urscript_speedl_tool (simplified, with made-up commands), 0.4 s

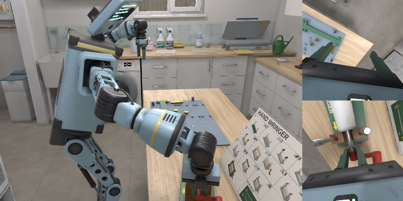R 150 588 619, 4 98 21, 98 0 -18, 23. L -73 354 1659, 0 100 0, -32 0 95, 110. Base. Camera 689, -1 38 92, 100 1 0

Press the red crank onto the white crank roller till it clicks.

right: speedl(in_tool([0.019, 0.001, 0.004, 0.00, 0.00, 0.00]), a=5)
right: rq_move(255)
left: speedl(in_tool([0.000, 0.000, 0.000, 0.00, 0.00, 0.00]), a=5)
left: rq_move(0)
set_base([0.000, 0.000, -0.002])
